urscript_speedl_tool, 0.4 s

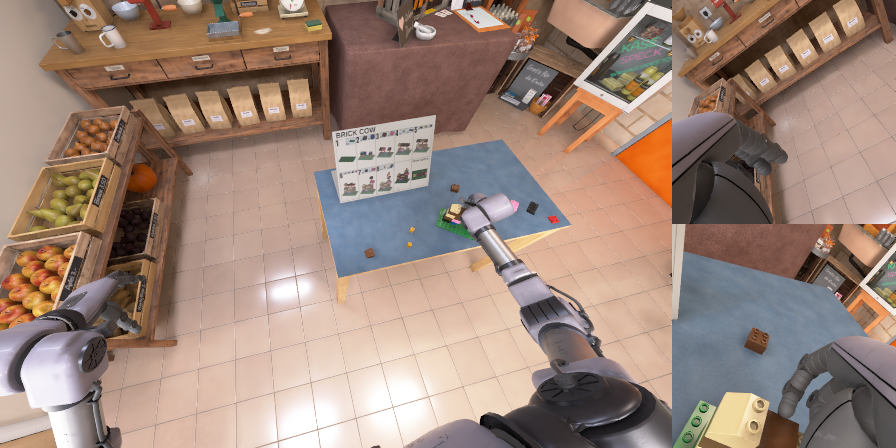R 505 755 454, -6 100 4, 56 0 83, 15, tips 15 25 108, 23 65 110, 5 45 65, -12 42 58, -28 39 52. L -456 535 80, 0 100 0, 39 0 -92, 96, tips 15 12 123, 26 -105 124, 5 -106 125, -16 -106 122, -40 -102 103. Base. Head -23 62. Camera 843, 0 88 47, 100 0 0

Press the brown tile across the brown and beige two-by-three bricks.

speedl(in_tool([-0.004, -0.004, 0.022, -0.01, 0.00, 0.00]), a=5) # right
rq_move(255) # right
set_thumb([0.002, 0.023, -0.010]) # right
set_index([-0.002, -0.020, -0.013]) # right
set_middle([0.000, 0.000, -0.006]) # right
set_ring([-0.001, 0.004, -0.004]) # right
set_little([-0.001, 0.004, -0.001]) # right
speedl(in_tool([0.000, 0.000, 0.000, 0.00, 0.00, 0.00]), a=5) # left
rq_move(0) # left
set_thumb([0.000, 0.000, 0.000]) # left
set_index([0.000, 0.000, 0.000]) # left
set_middle([0.000, 0.000, 0.000]) # left
set_ring([0.000, 0.000, 0.000]) # left
set_little([0.000, 0.000, 0.000]) # left
set_base([0.000, 0.000, 0.000])
set_head([0.00, 0.00])
